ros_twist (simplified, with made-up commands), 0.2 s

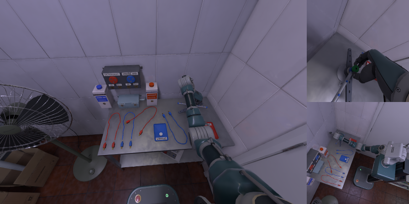R 625 -346 102, -1 0 -100, -10 -100 0, 21, tips 16 28 124, 25 64 126, 6 63 125, -10 43 56, -22 42 51. Base. Camera 134 -9 678, 67 -5 -74, -8 -100 0

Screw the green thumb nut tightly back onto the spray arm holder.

twist: {linear: {x: -0.002, y: 0.000, z: 0.002}, angular: {x: 0.00, y: 0.00, z: 0.07}}
gripper: {position: 0.023}
thumb: {thumb_x: 0.000, thumb_y: -0.018, thumb_z: 0.000}
index: {index_x: 0.002, index_y: 0.018, index_z: 0.000}
middle: {middle_x: 0.000, middle_y: 0.017, middle_z: 0.001}
ring: {ring_x: 0.000, ring_y: 0.000, ring_z: 0.000}
little: {little_x: 0.000, little_y: 0.000, little_z: 0.000}
cmd_vel: {linear: {x: 0.000, y: 0.000}, angular: {z: 0.00}}
